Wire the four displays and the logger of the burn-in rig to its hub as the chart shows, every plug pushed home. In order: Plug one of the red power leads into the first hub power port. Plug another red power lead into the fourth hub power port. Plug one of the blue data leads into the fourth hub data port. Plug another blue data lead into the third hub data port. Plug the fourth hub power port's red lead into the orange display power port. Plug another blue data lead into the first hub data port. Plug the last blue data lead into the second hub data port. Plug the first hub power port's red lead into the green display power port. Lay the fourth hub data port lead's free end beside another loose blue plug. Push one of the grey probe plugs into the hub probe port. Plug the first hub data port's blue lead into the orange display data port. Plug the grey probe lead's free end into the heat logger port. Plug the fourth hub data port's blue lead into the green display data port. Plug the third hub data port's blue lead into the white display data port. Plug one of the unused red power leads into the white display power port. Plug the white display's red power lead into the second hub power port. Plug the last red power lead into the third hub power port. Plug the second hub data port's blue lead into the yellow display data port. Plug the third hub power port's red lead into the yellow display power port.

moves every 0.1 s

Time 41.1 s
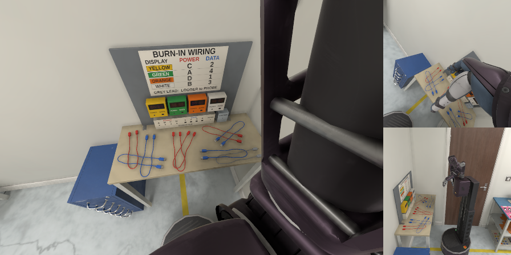C549 R434529263500600500453500589081t513490603i518589604m503590605r489590602l476588586e509478265 E472550

hold
B500500503
B501499510
B502498520
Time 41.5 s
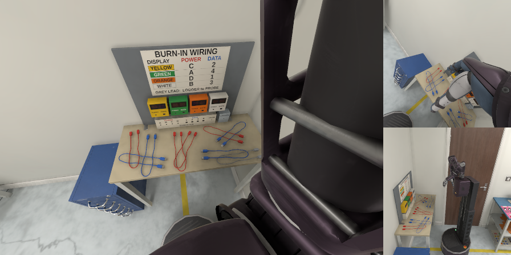C549 R434529263500600500453500589081t513490603i518589604m503590605r489590602l476588586e509478265 E472550

B504498530
B505498540
B506497549
B507496557
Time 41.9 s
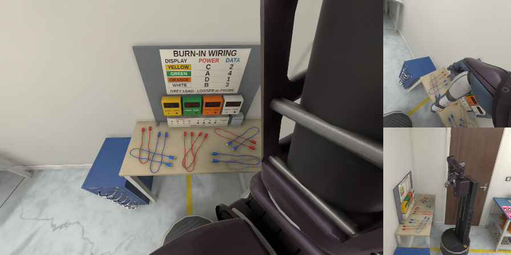C549 R434529263500600500453500589081t513490603i518589604m503590605r489590602l476588586e510478265 E472550

B508496564
B508495570
B509495575
B510495580
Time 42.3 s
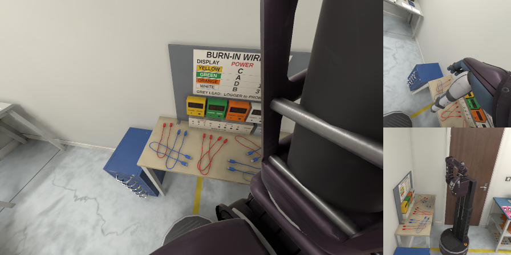C549 R434529263500600500453500589081t513490603i518589604m503590605r489590602l476588586e510478265 E472550

B510495582
B510495582
B510495581
B510495580
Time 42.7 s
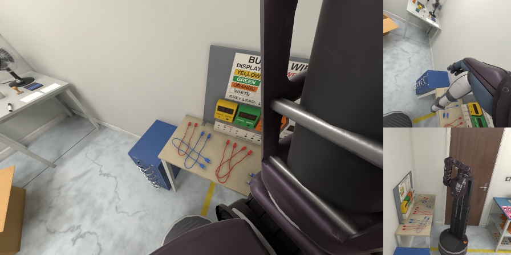C549 R434529263500600500453500589081t513490603i518589604m503590605r489590602l476588586e510478265 E472550

B509495577
B508495573
B508496569
B508496561
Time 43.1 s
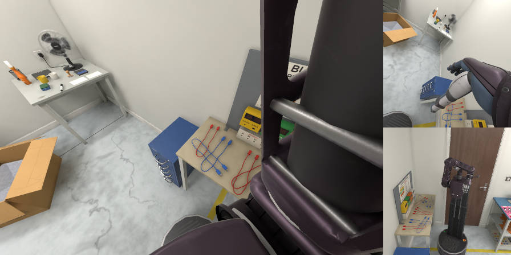C549 R434529263500600500453500589081t513490603i518589604m503590605r489590602l476588586e510478265 E472550

B507496554
B505497546
B504498537
B503498527
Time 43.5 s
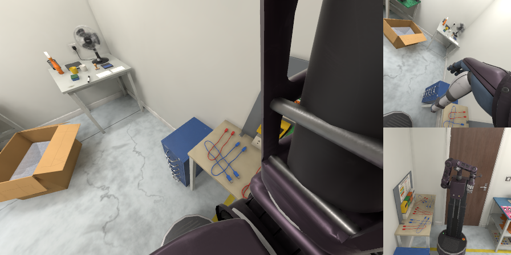C549 R434529263500600500453500589081t513490603i518589604m503590605r489590602l476588586e509478265 E472550

B502499517
hold
hold
hold
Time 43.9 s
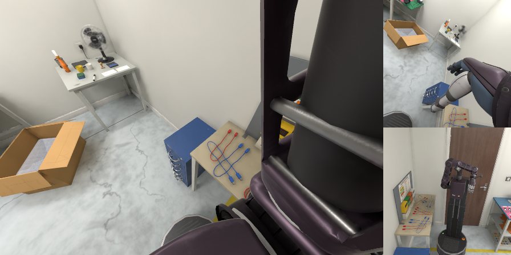C549 R434529263500600500453500589081t513490603i518589604m503590605r489590602l476588586e509478265 E472550

hold
E492500
E470501
E437503
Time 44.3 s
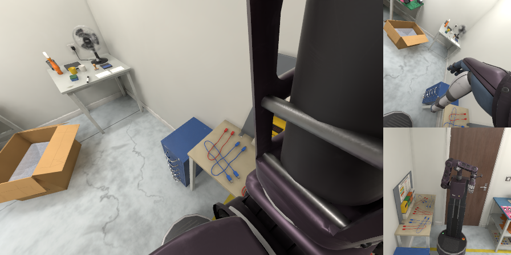C549 R432529259500600500448500585081t513490603i518589604m503590605r489590602l476588586e507478266 E469550

E404505
E379506
E369506
E373506
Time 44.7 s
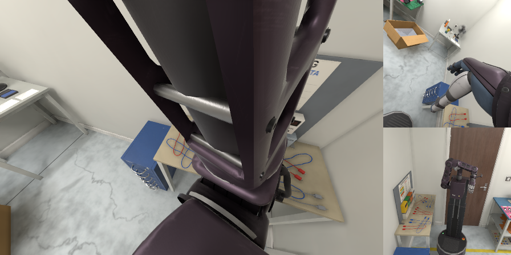C551 R427529223500600500414500550081t513490603i518589604m503590605r489590602l476588586e489477265 E440551

E394505
E428504
hold
hold
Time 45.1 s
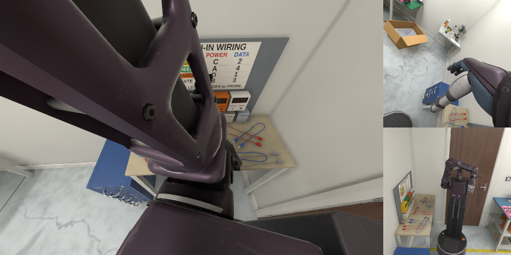C552 R433529202500600500402500522081t513490603i518589604m503590605r489590602l476588586e480477261 E423552

hold
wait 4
Rm500499500
Ri498500500m500484499r500491501l500498501
Ri496500500m500463488r500464495l502480506
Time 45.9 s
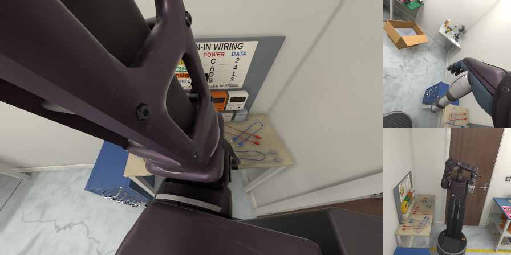C552 R433529201500600500402500521081t513490603i517589604m503585605r489588602l476587586e479477261 E422552

Ri496500500m501453468r502446473l505455497
Ri497500500m502465463r502457456l506449473
Rl503468461
Rm501496489l502490471
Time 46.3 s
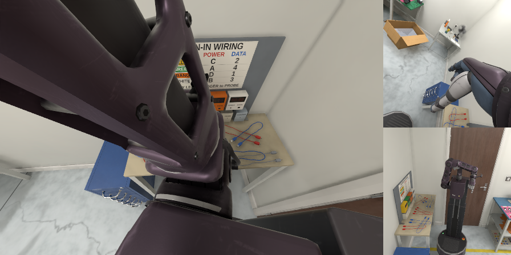C552 R433529201500600500402500521061t513490603i513589604m505537569r491533563l482532565e479477261 E422552

Rm500499494l500500486
Rr500500496
Rm500500497r500500498l500500498
R500501499500500499500r500500498l500500499
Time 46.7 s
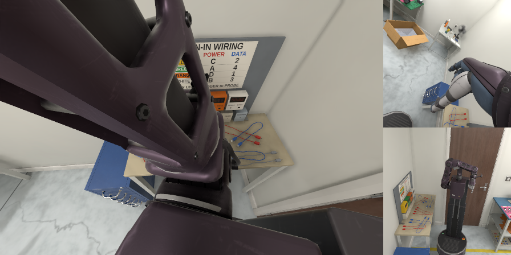C552 R433529201500600500402500521061t513489603i513589604m505536563r491533557l482532551e479477261 E422552

R501503498499499498500r500500499
R502505497499499497500
R502507497498499496500
R503508496498498495500r500501499e489504504
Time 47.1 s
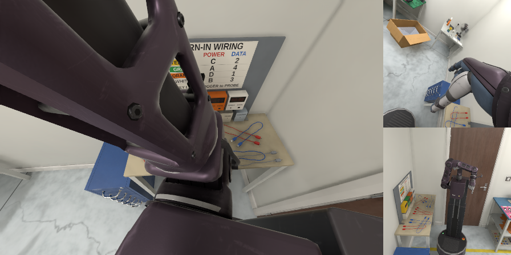C552 R434530200504600498402504520061t513489603i513589604m505537563r491533556l482533551e478478261 E422552

R505509495497498494500e486505505
R506510494496498493500e484506505
R507512493496497491500e482506505
R508513493495497490500e481508506
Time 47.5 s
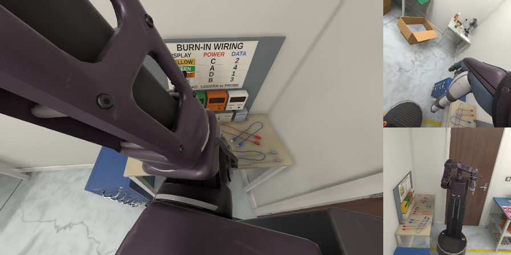C552 R437535198514599493402515516061t513489603i513589604m505537563r491534555l482533550e471480263 E422552

R510513492494496489500e479510507
R511513492494496488500e477512507
R513512491493496487500e476513507
R515511491493496486500e474516508
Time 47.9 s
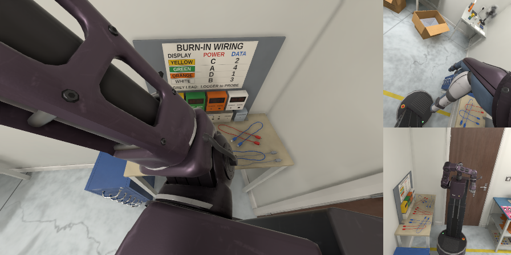C552 R442540194531594486406532508061t513489603i513589604m505537563r491534555l482533550e462485266 E422552

R517510491492496485500e473519509
R518509492491496484500e472521509
R519507492490496483500e471524510
R519504493490496482500e471527509
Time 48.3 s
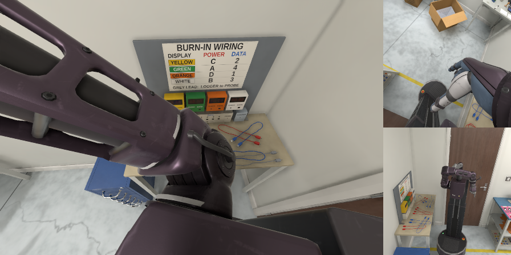C552 R450543191552582477415553498061t513489603i513589604m505537563r491534555l482533550e451493270 E422552

R519501494490496481500e471531509
R520498494489496480500e471534510
R519495496488496479500e473537510
R518492498487497478500e474541511
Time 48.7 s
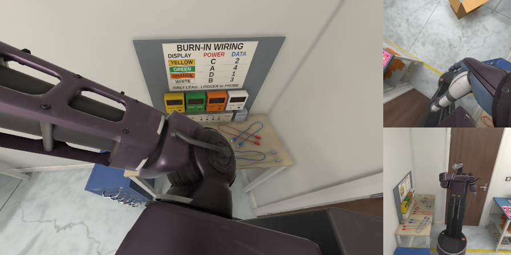C552 R459542188574560470434573483061t513489603i513589604m505537563r491534555l482533550e439507274 E422552

R516489501487497478500e476544511
R514486503487497477500e478547510
R511483506486498476500e481551509
R507481509486498476500e484555509
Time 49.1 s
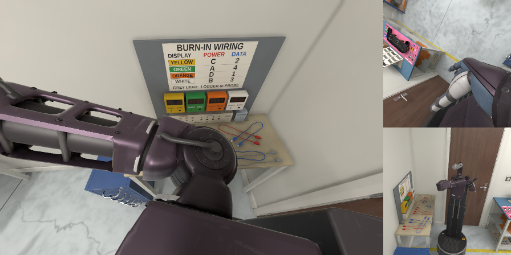C552 R466535189590526464461586465061t513489603i513589604m505537563r491534555l482533550e430526278 E422552

R503480512485499475500e488557508
R499479515485499474500e492560508
R495480519485500474500
R490482522484501475500e502563505
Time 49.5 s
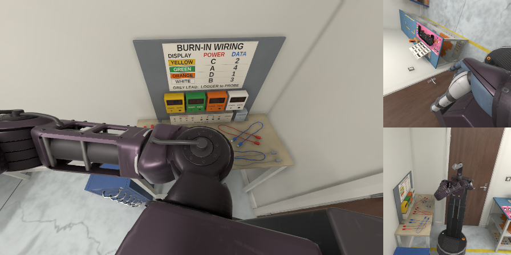C552 R466525196592484463493584447061t513489603i513589604m505537563r491534555l482533550e427549282 E422552

R485484526484501474500e508570502
R481487529484501473500e514569501
R477491532484502472500e520565502
R475497534485503473500e526564501
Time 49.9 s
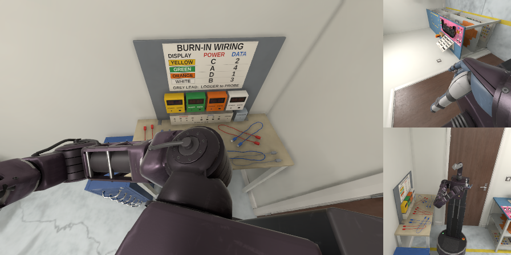C552 R457518209576443469521567428061t513489603i513589604m505537563r491534555l482533550e432577283 E422552

R472502538485504473500e532562500
R472509540485505473500e539560499
R472516542485505472500e545557498
R473522543485506472500e551553497
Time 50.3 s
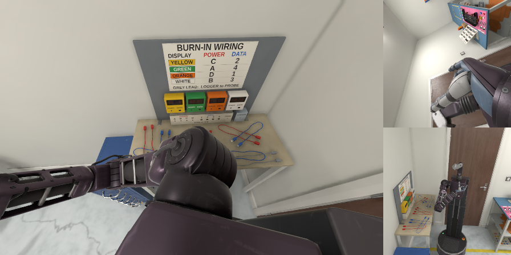C552 R444520226546413480536538415061t513489603i513589604m505537563r491534555l482533550e448602284 E422552

R475529544486507472500e556549496
R479534544487507473500e560542494
R483539544487507473500e564536493
R489542546487508473500e568529492
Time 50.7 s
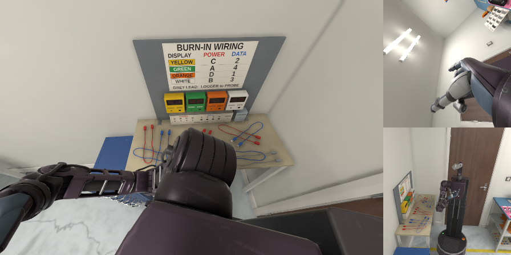C552 R433534246506400496535506407061t513489603i513589604m505537563r491534555l482533550e473620282 E422552

R496542555485511475500e571523491
R506534575479515481500e567515489
R519518596473520491500e551508486
R535501606470525504500e528503484
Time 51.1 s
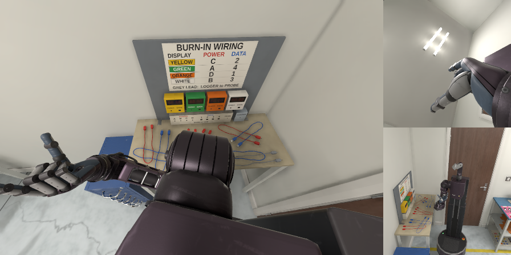C552 R434547278481405526513472405061t513489603i513589604m505537563r491534555l482533550e499627279 E422552

R551493608468528515500e509501483
R565496602468530521500e497500481
R578505591468531524500e492500480
R590514580468532526500e489500481
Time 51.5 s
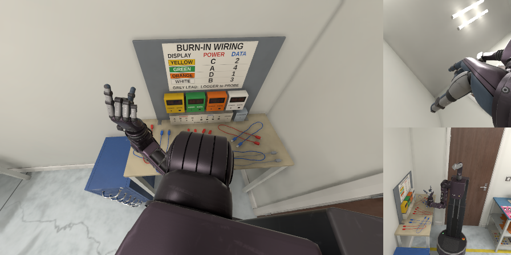C552 R462547322521425563489434425061t513489603i513589604m505537563r491534555l482533550e502627273 E422552

R596522567468533527500e483500485
R596529557467535529500e471498493
R585533549466535532500e453494505
R563531540467530532500e438488517
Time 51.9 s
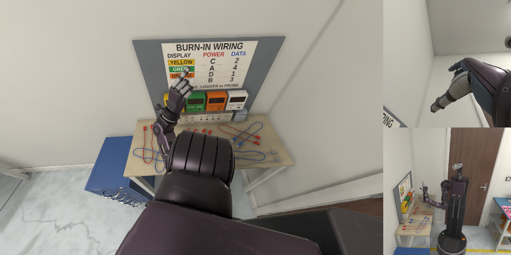C552 R503559348574474562495406467061t513489603i513589604m505537563r491534555l482533550e492627272 E422552

R539524530472522529500
R523517522479514526500
R517513515485510524500e438469521
R514511509490507523500e440464518
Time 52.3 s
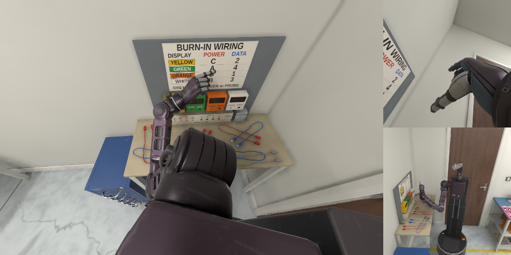C552 R517569357588521543526403495061t513489603i513589604m505537563r491534555l482533550e468618281 E422552

R511512505493505522500e444460516
R508514503496504521500e451458514
R506515502497504521500e456455513
R505515501498502519500e463454513
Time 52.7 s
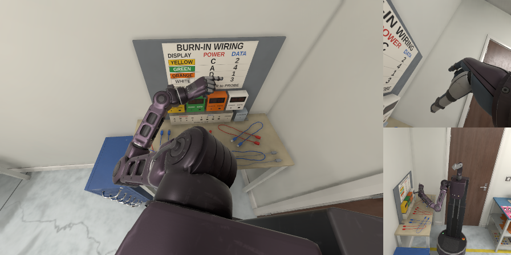C552 R521576359580549535553415499061t513489603i513589604m505537563r491534555l482533550e448602287 E422552

R506513503501500515500e468453513
R510510506505498509500e474454516
R513507511508494504500e483462517
R512507515509490502500e491472517
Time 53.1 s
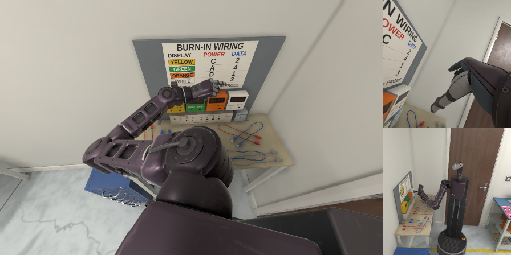C552 R525581362571558540565424497061t513489603i513589604m505537563r491534555l482533550e437584293 E422552

R509509516509488502500e497481516
R506514515507487503500e500488514
R503518514506486506500e501491513
R500522512504486509500
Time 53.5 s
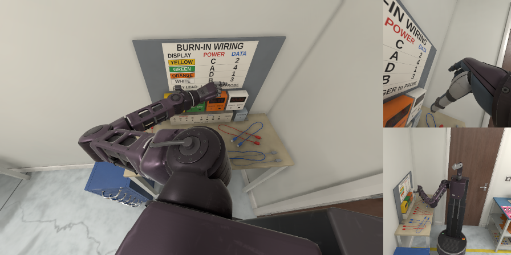C552 R527587370559556558569427501061t513489603i513589604m505537563r491534555l482533550e436578299 E422552

R497526510503486512500e502493511
R495528507501487514500e502493511
R493531504500489516500e502494510
R492530502499491517500e503494510
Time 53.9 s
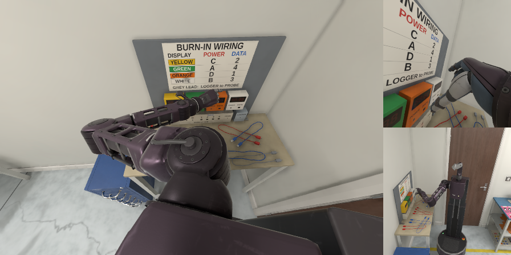C552 R524599374535564568580442513061t513489603i513589604m505537563r491534555l482533550e437575303 E422552

R491530500498493518500e503495509
R490530497497494519500e502494509
R489529495497496518500e502494508
R490526493497497517500e502495508
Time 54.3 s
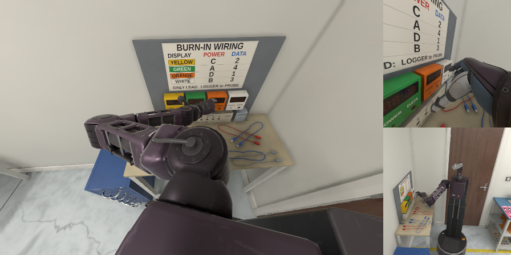C552 R519612374511572568591465522061t513489603i513589604m505537563r491534555l482533550e438574306 E422552

R490523492496498516500e502496507
R490521492496498515500e502496507
R491517492497499513500e502496506
R492515492497500512500e502497505
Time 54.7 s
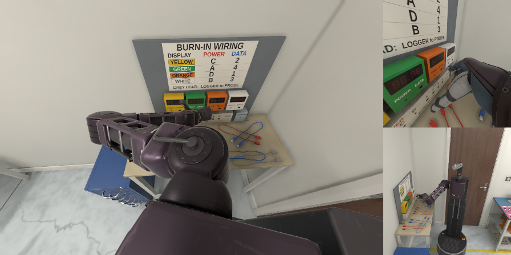C552 R515621371494576565596486525061t513489603i513589604m505537563r491534555l482533550e438572308 E422552

R493512493497500510500e502498504
R495509494498500508500e502498504
R496506496498500505500e501498503
R498504497499501503500
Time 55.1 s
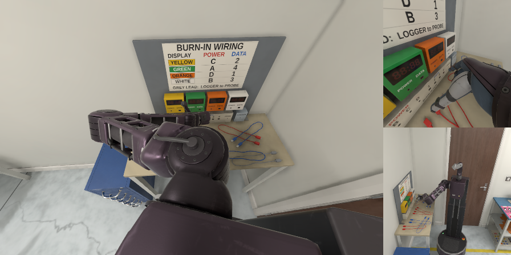C552 R512626369485577562597499525061t513489603i513589604m505537563r491534555l482533550e439572309 E422552

hold
R500500499500500501500
hold
R500499499
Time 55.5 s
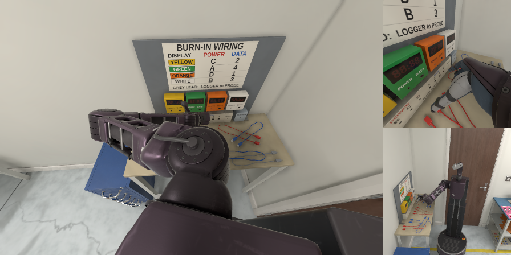C552 R512627369484577562597500525061t513489603i513589604m505537563r491534555l482533550e439571309 E422552

hold
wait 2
R500499498
hold
R499499498
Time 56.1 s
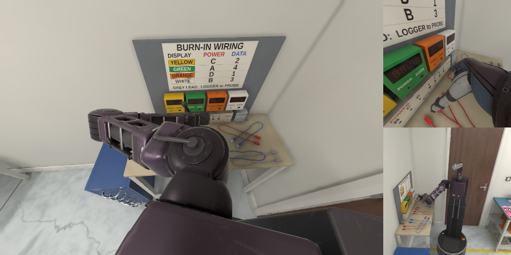C552 R512626368484577562597500525061t513489603i513589604m505537563r491534555l482533550e439571309 E422552

hold
hold
R500500499
R500505499e501506501
R501513499e501514501
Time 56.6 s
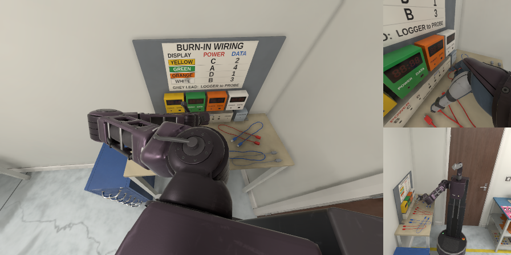C552 R511627368484577562597500525061t513489603i513589604m505537563r491534555l482533550e439571309 E422552

R500521499e501521500
R500525499e501525499
R500524499e501524499
R500519499e500520500
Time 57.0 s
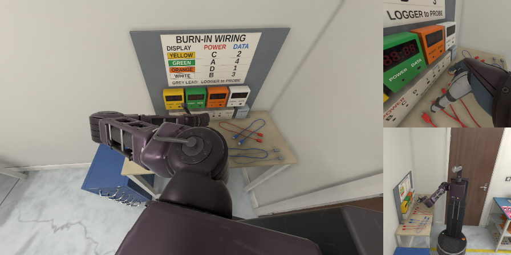C552 R511629368484577562597500525061t513489603i513589604m505537563r491534555l482533550e439573308 E422552

R500518499e500519501
R500519499e500519501
R500518499e500519501
R500517499e500519501
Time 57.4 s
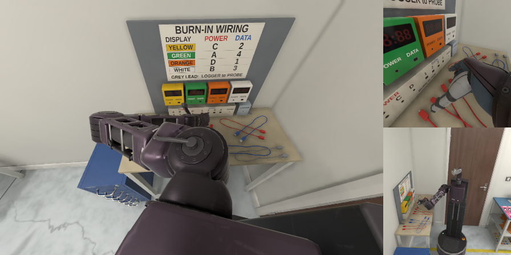C552 R511628368484577562597500525061t513489603i513589604m505537563r491534555l482533550e439573308 E422552

R500515499e499516502
R500508499e500510502
Re501503502
hold
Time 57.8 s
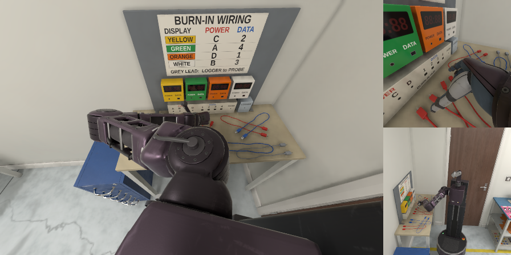C552 R511626368484577562597500525061t513489603i513589604m505537563r491534555l482533550e439571309 E422552

hold
hold
R497508498500504500500t500503501i500497501
R494516497500508500500t500512501i500489501
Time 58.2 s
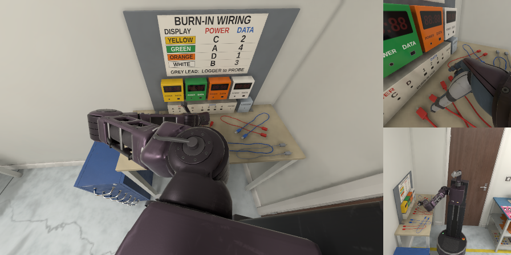C552 R511628368485577562597500523060t513490603i513588604m505537563r491534555l482533550e438571308 E422552

R490524497500512499500
R488528496500515499500t500512500i500487500
R489524496500513500500t500511500i500487500
R492517497500509500500t500513500i500487500
